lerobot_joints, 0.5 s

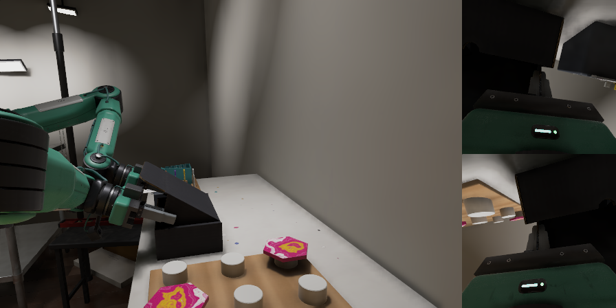R joints 96 29 -112 126 17 -91 113, 598 -81 94, 92 -2 -39, 4 100 4, 2. L joints 108 32 -126 129 17 -81 121, 602 125 97, 92 -1 -39, -1 100 -4, 2. Torso joints 528. Base. Camera 593 -729 345, 22 96 -17, 97 -23 -3
{"right_j1.pos": 95.7, "right_j2.pos": 28.9, "right_j3.pos": -111.8, "right_j4.pos": 126.1, "right_j5.pos": 16.9, "right_j6.pos": -90.6, "right_j7.pos": 112.5, "right_grip.pos": 2, "left_j1.pos": 108.1, "left_j2.pos": 31.9, "left_j3.pos": -125.8, "left_j4.pos": 128.9, "left_j5.pos": 17.1, "left_j6.pos": -81.2, "left_j7.pos": 120.8, "left_grip.pos": 2, "t1.pos": 527.5, "forward.pos": 0.0, "left.pos": 0.0, "turn_left.pos": 0.0}

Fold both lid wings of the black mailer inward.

{"right_j1.pos": 95.6, "right_j2.pos": 29.2, "right_j3.pos": -111.7, "right_j4.pos": 126.3, "right_j5.pos": 16.8, "right_j6.pos": -90.1, "right_j7.pos": 112.7, "right_grip.pos": 0, "left_j1.pos": 108.0, "left_j2.pos": 31.9, "left_j3.pos": -125.7, "left_j4.pos": 128.8, "left_j5.pos": 17.3, "left_j6.pos": -81.4, "left_j7.pos": 120.8, "left_grip.pos": 78, "t1.pos": 527.5, "forward.pos": 0.0, "left.pos": -0.1, "turn_left.pos": 0.0}
